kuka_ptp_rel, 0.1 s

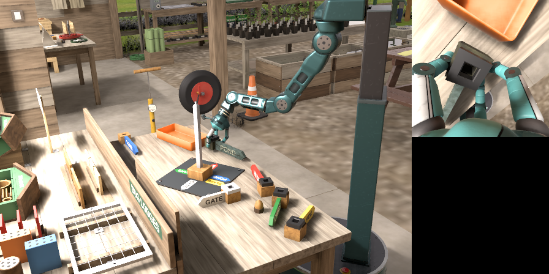R joints 7 26 70 34 -70 100, 606 -17 44, 23 -12 -97, -45 -89 0, 45, tips 0 -60 154, 14 8 152, -14 8 154. Torso joints 636. Base. Camera -121 1880 892, 36 -86 -38, -93 -37 -5

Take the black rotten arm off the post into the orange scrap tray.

PTP_REL {A1 0.68, A2 -1.35, A3 6.25, A4 -1.06, A5 -3.36, A6 4.29}
GRIP(30.6)
